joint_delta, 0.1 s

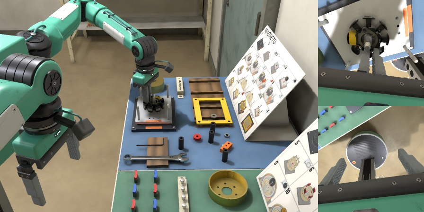R joints 109 40 -80 125 -65 99 -92, 403 -129 284, 0 0 -100, 0 -100 0, 110. L joints 70 100 -81 130 86 -80 20, 349 484 64, 0 0 -100, -18 -98 0, 7. Torso joints 577. Base. Camera 730 -471 731, -27 78 -57, 95 31 -2

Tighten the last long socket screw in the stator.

R500500500500501500500500 L496500504500499501349510 B500500500
